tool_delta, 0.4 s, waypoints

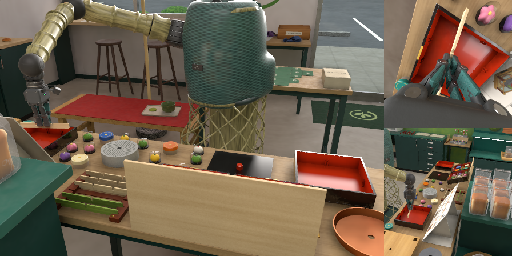R -601 525 1218, 0 100 0, -8 0 -100, 3. Base. Camera 1460, -1 42 91, 100 1 0

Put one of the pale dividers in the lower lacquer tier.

R495498504500499500497 B500500500
